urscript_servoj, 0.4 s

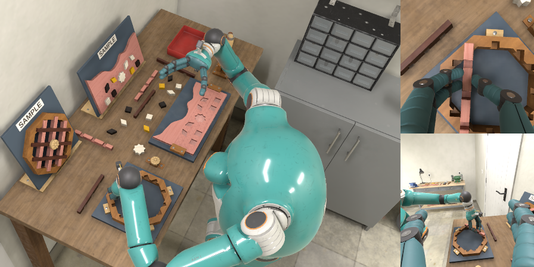R joints 16 56 44 136 125 -65 76, 304 -222 388, 40 91 -7, 92 -40 -1, 126, tips 0 -75 146, 12 74 147, -12 74 147. L joints 67 38 -46 106 -112 89 -84, 462 28 66, 15 -30 -94, -91 -42 -1, 11, tips 0 14 146, 12 -14 146, -12 -14 147. Torso joints 476. Base. Camera 311 788 1462, -6 -60 -80, -99 -7 12
servoj([0.2717, 0.9803, 0.7707, 2.3704, 2.1829, -1.1278, 1.3285]) # right
rq_move(0) # right
set_thumb([0.000, -0.075, 0.146]) # right
set_index([0.012, 0.074, 0.147]) # right
set_middle([-0.012, 0.074, 0.147]) # right
servoj([1.1683, 0.6589, -0.8086, 1.8511, -1.9557, 1.5601, -1.4699]) # left
rq_move(233) # left
set_thumb([0.000, 0.014, 0.146]) # left
set_index([0.012, -0.014, 0.146]) # left
set_middle([-0.012, -0.014, 0.147]) # left
set_torso([0.476])
set_base([0.000, 0.000, 0.0000])

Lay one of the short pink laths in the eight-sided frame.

servoj([1.1625, 0.6482, -0.8277, 1.8420, -1.9725, 1.5545, -1.4692]) # left
rq_move(255) # left
set_thumb([0.000, 0.006, 0.143]) # left
set_index([0.012, -0.007, 0.145]) # left
set_middle([-0.012, -0.007, 0.144]) # left
set_base([0.000, 0.000, -0.0001])
